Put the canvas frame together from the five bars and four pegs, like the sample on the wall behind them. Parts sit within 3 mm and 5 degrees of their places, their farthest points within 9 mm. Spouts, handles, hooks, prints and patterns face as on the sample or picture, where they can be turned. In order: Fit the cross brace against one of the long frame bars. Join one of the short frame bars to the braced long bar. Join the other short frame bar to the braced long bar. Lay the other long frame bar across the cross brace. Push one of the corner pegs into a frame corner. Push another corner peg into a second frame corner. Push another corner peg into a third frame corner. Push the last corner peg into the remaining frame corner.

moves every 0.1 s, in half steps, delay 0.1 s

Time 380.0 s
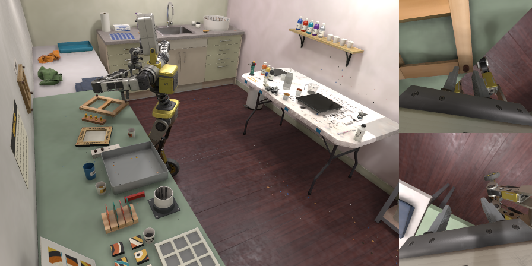C533 R375739828500600500596500471070e436680866 L368753748500600499558500581032e344695679

L458474416e510476399
L449492397e523482379
L445500387e538488370
L447500385e551492374
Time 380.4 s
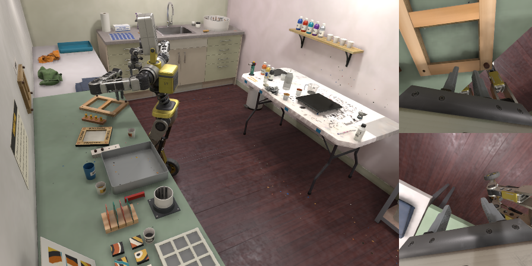C533 R375739828500600500596500471070e436680866 L359749729501600500558500581032e349691655

L449500385e560490385
L451502384e570490392
L455500382e577492402
L458500379e583490412
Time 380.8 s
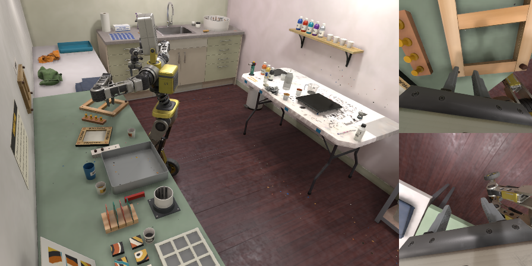C533 R375739828500600500596500471070e436680866 L348749704501600500558500581032e364689631

L466502378e585492425
L474500379e588490433
L486500377
L498500375
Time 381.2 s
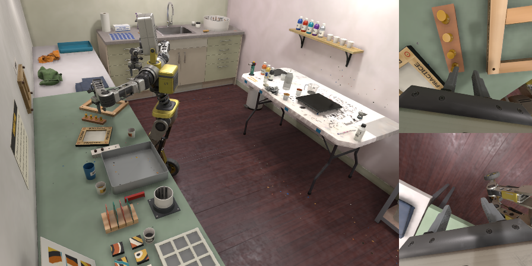C533 R375739828500600500596500471070e436680866 L341749678501600500558500581032e383687616

L508500373
L518500375
L525500378
L531500379
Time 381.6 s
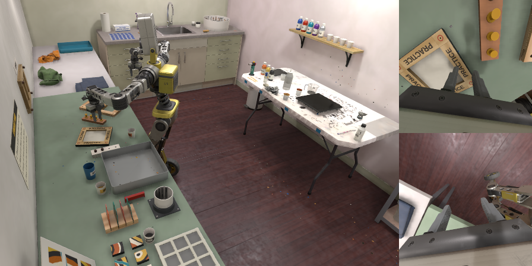C533 R375739828500600500596500471070e436680866 L344749650501600500558500581032e405686609

L537500379e593492489
L541500380e586496496
L546500383e579498501
L550500385
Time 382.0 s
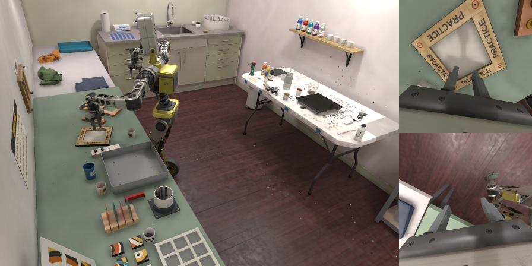C533 R375739828500600500596500471070e436680866 L352749624500600500558500581032e424684608

L553500386
L553500388
L547506399
L539510417e527506506
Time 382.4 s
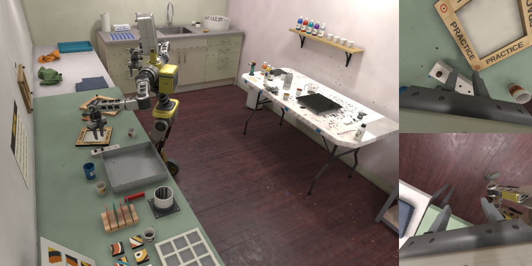C533 R375739828500600500596500471070e436680866 L364749600500600500558500581032e435683610

L529512441e515506504
L516510463
L507504483
hold
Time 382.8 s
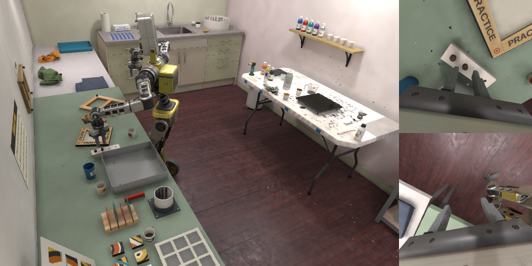C533 R375739828500600500596500471070e436680866 L369751588500600500558500581032e436683610

hold
hold
hold
L498510502500500502500
L499522504
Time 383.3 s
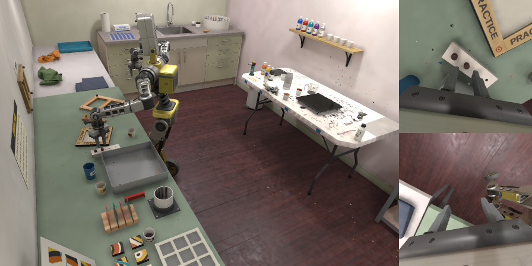C533 R375739828500600500596500471070e436680866 L369751588500600500558500581032e437683610

L501530504
L501532504
L500528502
L500522500
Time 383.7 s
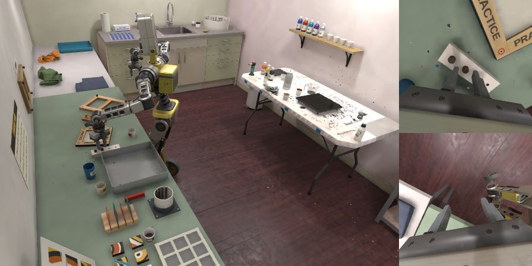C533 R375739828500600500596500471070e436680866 L369757589500600500558500581032e436684610

hold
L500504500
hold
hold
L498500500500500500468
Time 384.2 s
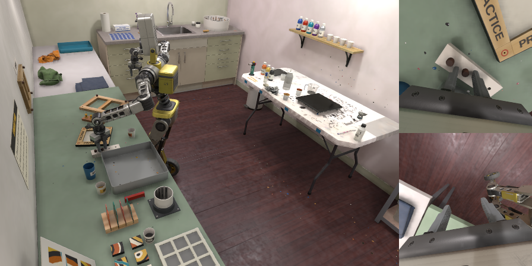C533 R375739828500600500596500471070e436680866 L369760589500600500558500581032e435684610

hold
hold
hold
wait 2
L500492500
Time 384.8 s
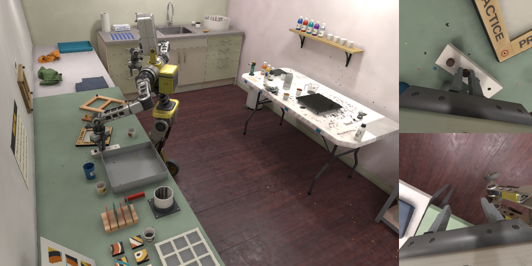C533 R375739828500600500596500471070e436680866 L369760589500600500558500581014e435684610

L500482500
L502472500
L500462502
L494448513e511502502
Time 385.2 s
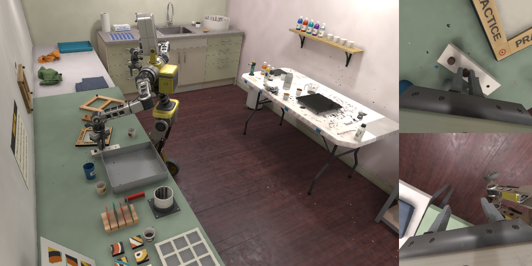C533 R375739828500600500596500471070e436680866 L369755589500600500558500581014e437683610

L483440531
L462456565
L444480594
L436494608
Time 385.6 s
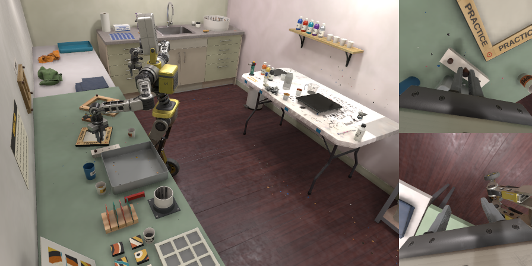C533 R375739828500600500596500471070e436680866 L363745599500600499558501581014e433683610

L435500610
L435500612
L437500611
L437500609
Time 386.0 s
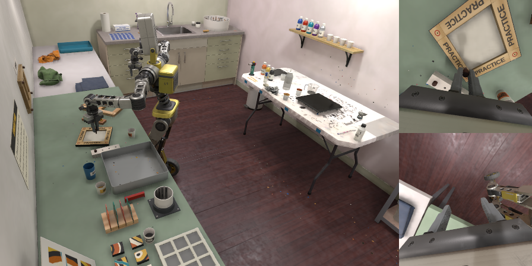C533 R375739828500600500596500471070e436680866 L349744623500600499558501581014e417684608

L437500609
L435500610
L435500610
L437498609
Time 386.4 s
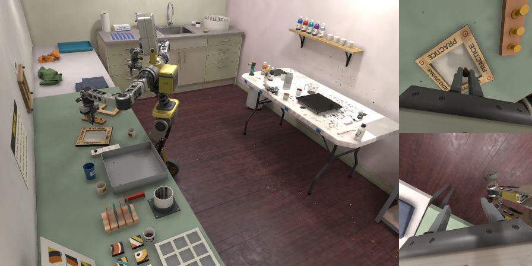C533 R375739828500600500596500471070e436680866 L335744647500600499558501581014e394687612

L437500609e394506545
L435500610e396498557
L435498610
L437500609
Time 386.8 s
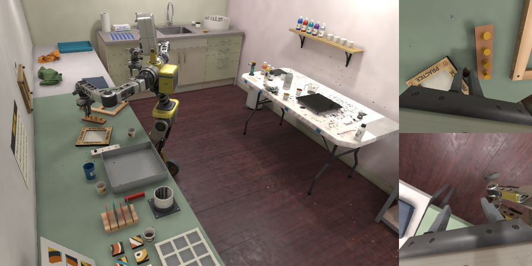C533 R375739828500600500596500471070e436680866 L321744671500600499558501581014e371687624

L437500609502500502500
L437500609
L437500609
L435500612
